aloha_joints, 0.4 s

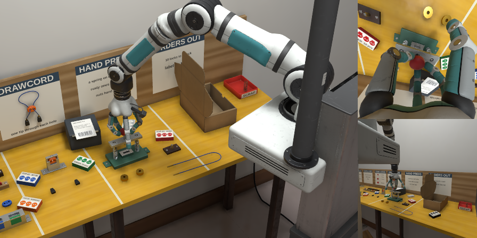R joints -17 63 75 1 42 -23, 665 188 129, -1 0 -100, 77 64 0, 32, tips 0 -23 146, 89 -29 145, 14 19 146, -15 21 146, -94 -31 143. Torso joints 868. Base. Camera -624 1204 1370, 57 -57 -59, -71 -71 0
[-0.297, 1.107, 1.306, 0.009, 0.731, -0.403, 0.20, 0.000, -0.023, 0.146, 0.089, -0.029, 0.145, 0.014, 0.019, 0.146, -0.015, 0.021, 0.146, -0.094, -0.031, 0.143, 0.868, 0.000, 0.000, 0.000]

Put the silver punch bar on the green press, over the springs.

[-0.297, 1.126, 1.297, 0.009, 0.720, -0.404, 0.11, 0.000, -0.011, 0.140, 0.089, -0.029, 0.144, 0.007, 0.010, 0.141, -0.008, 0.011, 0.140, -0.095, -0.031, 0.143, 0.868, 0.000, 0.000, 0.000]
